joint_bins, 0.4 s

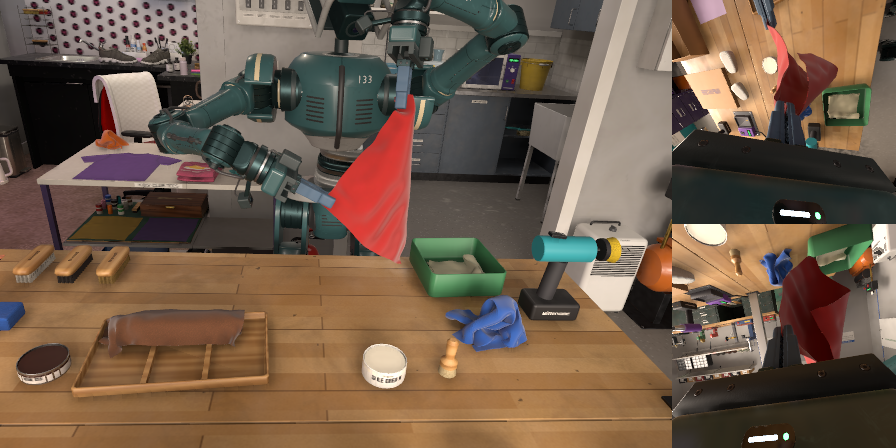R joints 75 33 -68 74 128 -62 -64, 563 -33 281, 1 90 -44, -100 0 -3, 2. L joints 131 26 -100 85 112 -90 126, 495 95 452, 30 -4 -95, -88 37 -30, 2. Torso joints 496. Base. Camera 1352 -60 604, -90 5 -43, 3 100 6

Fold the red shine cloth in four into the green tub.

157 151 111 171 95 119 173 8 110 163 142 146 142 151 116 0 128 128 128 128
